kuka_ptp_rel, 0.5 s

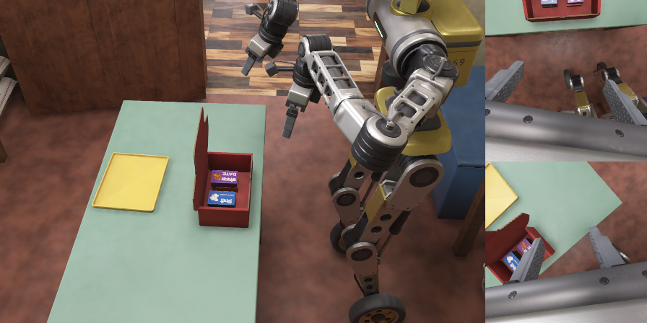R joints 127 14 -119 110 98 -77 126, 422 -76 317, 33 -26 -91, -62 -79 0, 62. L joints 101 54 -86 132 -85 89 -126, 342 159 318, 16 -7 -99, -42 -91 0, 110. Torso joints 463. Base. Camera 543 1164 1190, -5 -70 -71, -100 8 -1

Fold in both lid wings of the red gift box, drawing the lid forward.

R: PTP_REL {A1 -1.89, A2 1.01, A3 0.32, A4 -1.37, A5 -1.65, A6 1.50, A7 -8.86}
L: PTP_REL {A1 -4.31, A2 6.02, A3 2.01, A4 -4.81, A5 5.51, A6 -6.68, A7 0.79}
